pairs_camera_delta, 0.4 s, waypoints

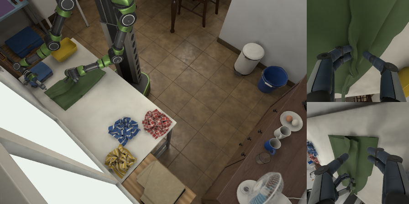R -920 -121 1751, 49 65 58, -63 -20 75, 44, tips 0 -31 146, 12 30 147, -12 31 147. L -699 -195 1826, -13 30 94, -86 -51 4, 27, tips 0 21 144, 12 -22 146, -12 -23 146. Base. Camera 1827, -3 -42 -91

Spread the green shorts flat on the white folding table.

R: grip=+1 thumb thumb_x=+0 thumb_y=+0 thumb_z=+0 index index_x=+0 index_y=+0 index_z=+0 middle middle_x=+0 middle_y=+0 middle_z=+0 | L: position x=+4 y=+2 z=+0 grip=-27 thumb thumb_x=+0 thumb_y=-25 thumb_z=-10 index index_x=+0 index_y=+21 index_z=-7 middle middle_x=+0 middle_y=+21 middle_z=-7 | base forward=+0 left=+0 turn_left=+0.0
